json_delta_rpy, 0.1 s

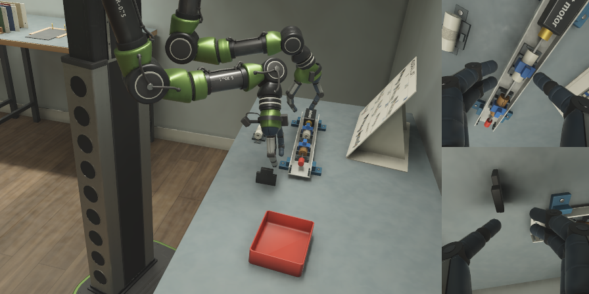R 422 79 86, 18 14 -97, -26 96 9, 36, tips 0 -27 145, 12 26 147, -12 26 147. L 389 383 130, 0 0 -100, 79 61 0, 45, tips 0 32 146, 12 -30 147, -12 -30 147. Base. Camera 773 -929 671, -41 78 -47, 87 49 5

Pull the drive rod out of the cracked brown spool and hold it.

{"right": {"position": {"x": 10.7, "y": 18.5, "z": -1.2}, "rotation": {"roll": 2.0, "pitch": 0.4, "yaw": -0.1}}}
